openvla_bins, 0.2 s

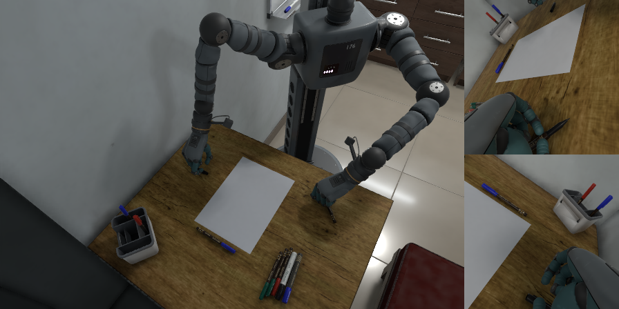R -96 47 1073, 19 65 74, -53 70 -48, 9, tips 17 30 106, 18 65 108, 6 43 74, -10 40 66, -21 39 60. L 300 149 1002, 7 67 74, 98 -17 7, 0, tips 18 -35 106, 19 -56 108, 7 -45 66, -10 -41 59, -21 -41 53. Camera 1656, -8 -61 -79

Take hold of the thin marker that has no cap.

128 128 128 128 128 128 25 128 128 128 128 128 128 128 128 128 128 128 128 128 128 128 136 127 129 136 116 111 0 128 128 128 128 128 128 128 128 128 128 128 128 128 128 128
